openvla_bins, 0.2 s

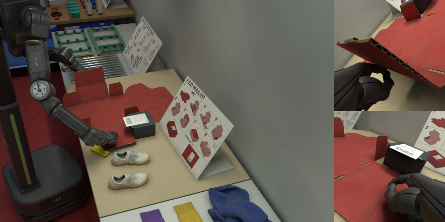R -285 150 1838, -20 48 85, 84 -37 40, 0, tips 28 66 79, 24 93 102, 5 34 54, -8 32 49, -19 31 46. L -460 -148 2131, -2 82 58, -100 -3 0, 0, tips 28 -66 80, 24 -93 102, 4 -34 54, -8 -32 49, -18 -31 46. Base. Camera 1241, 4 -80 -60

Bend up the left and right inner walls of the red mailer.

128 128 128 128 128 128 0 128 128 128 128 128 128 128 128 128 128 128 128 128 128 128 137 159 121 130 126 129 0 128 128 128 128 129 128 128 128 128 128 128 128 128 128 128 128 128 128
